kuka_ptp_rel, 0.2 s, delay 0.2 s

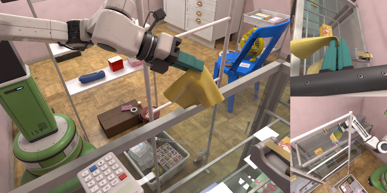R joints -97 65 66 103 -20 -78 77, 742 530 1180, 44 77 -47, 71 4 71, 6. Torso joints 528. Camera 1073 216 1453, -70 34 -63, 50 86 -9

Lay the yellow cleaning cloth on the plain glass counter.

PTP_REL {A1 5.25, A2 0.02, A3 -0.59, A4 -10.17, A5 0.30, A6 4.52, A7 0.81}
GRIP(0.0)
